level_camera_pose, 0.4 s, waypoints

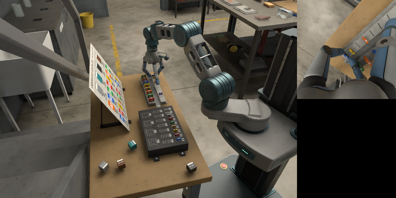R -5 708 1144, 0 100 0, -98 0 -19, 25, tips 0 -22 158, 124 0 138, 0 22 158, -124 0 138. Base. Camera 745, -3 62 79, 100 5 0
R499677536500600500402500481025t500500500i500500500m500500500r500500500 B500500500

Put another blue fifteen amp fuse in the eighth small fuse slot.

R499677536500600500402500481013t500507500i500500499m500493499r499500500
